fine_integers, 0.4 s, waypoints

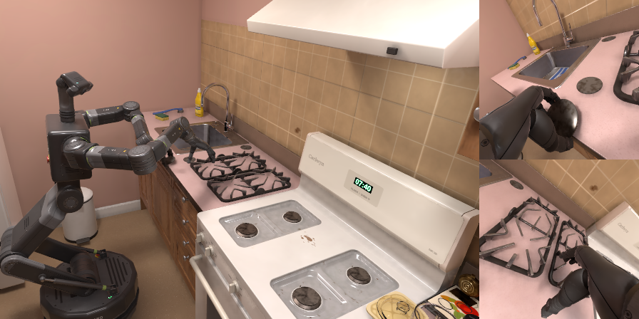R 572 -278 1031, 0 0 -100, 99 -17 0, 96, tips 15 -12 123, 21 105 124, 4 106 125, -13 106 122, -28 104 103. L 494 4 922, 34 -3 -94, -60 -78 -19, 77, tips 14 -1 124, 21 -94 125, 4 -93 126, -11 -44 111, -28 -94 108. Base. Camera -37 -1703 1756, 46 78 -42, 87 -48 5
57186,-27815,103140,-24011,-20199,-9,9600,1499,-1156,12322,2109,10522,12439,396,10564,12529,-1251,10583,12167,-2807,10373,10259,49415,374,92203,-28386,10090,-5126,7732,1382,-134,12392,2146,-9431,12515,377,-9301,12569,-1054,-4417,11086,-2771,-9384,10751,0,0,0

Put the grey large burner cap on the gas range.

57383,-26812,103197,-24005,-20199,-25,7883,1518,70,12435,2100,9312,12559,399,9271,12530,-1247,9276,12170,-2716,9372,10713,52188,933,97234,-28378,10227,-5128,6311,1699,-1777,12492,2146,-8531,12615,400,-8446,12529,-1059,-3969,11103,-2811,-9470,10718,-3,12,1
